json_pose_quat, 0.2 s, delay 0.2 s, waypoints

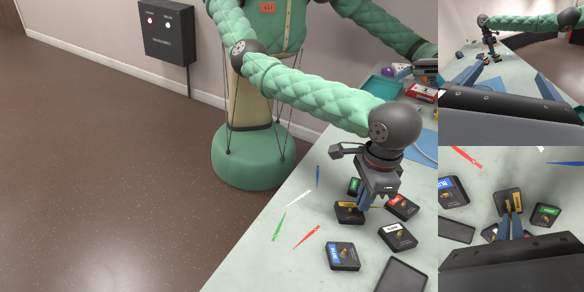R 1092 -79 42, 0 2 -100, -98 19 0, 6. L 737 267 148, 45 -89 -7, -84 -39 -36, 110. Camera 1500 -469 570, -77 13 -62, 16 99 0
{"right": {"position": [1.092, -0.079, 0.042], "rotation": [0.008, -0.638, 0.770, 0.008], "gripper": 0.006}, "left": {"position": [0.737, 0.267, 0.148], "rotation": [0.245, 0.540, -0.493, 0.636], "gripper": 0.110}}

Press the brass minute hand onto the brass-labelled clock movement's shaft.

{"right": {"position": [1.092, -0.079, 0.038], "gripper": 0.008}, "left": {"position": [0.737, 0.268, 0.148], "rotation": [0.244, 0.540, -0.493, 0.636]}}
